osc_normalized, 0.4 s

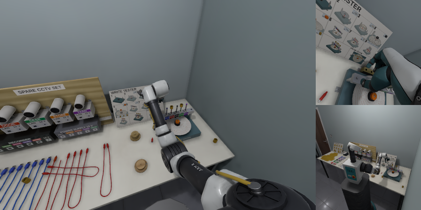R 605 -303 254, 0 -1 -100, 94 -34 0, 20, tips 15 22 125, 15 71 125, 7 43 74, -10 40 66, -21 39 59. Base. Camera 73 -46 736, 70 -35 -62, -45 -89 0

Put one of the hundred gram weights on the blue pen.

[-0.001, -0.005, -0.001, 0.000, 0.000, 0.000, 0.58, 0.000, 0.000, 0.000, 0.000, 0.000, 0.000, 0.000, 0.000, 0.000, 0.000, 0.000, 0.000, 0.000, 0.000, 0.000, 0.050, 0.606, 0.351]
